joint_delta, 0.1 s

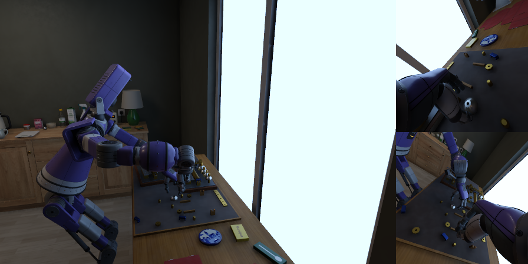R joints 131 74 -109 69 133 -84 -88, 469 -432 204, -1 0 -100, 18 98 0, 0, tips 15 42 124, 24 51 125, 6 50 125, -10 41 61. L joints 80 -1 -77 89 22 -75 52, 471 -191 59, 3 -2 -100, -86 51 -4, 56, tips 15 -11 125, 23 -82 125, 6 -82 126, -10 -41 66. Torso joints 417. Base. Camera 274 -1424 748, 25 93 -27, 97 -26 0

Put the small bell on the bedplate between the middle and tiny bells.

Rt500503499i499498500m500499500r500500499 L496500498495496506500501t500500500i500500500m500500500r500500500 B500500500
